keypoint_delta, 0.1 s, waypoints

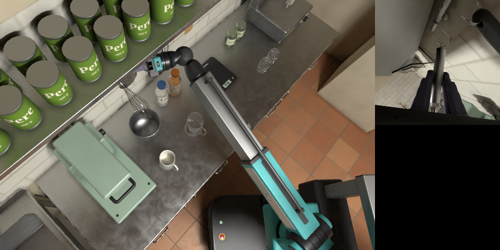R -191 835 487, -93 -5 -36, -25 80 54, 19. Camera 1408, 8 94 34, 100 -9 0

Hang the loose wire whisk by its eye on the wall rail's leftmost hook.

R486534488491488539499450525
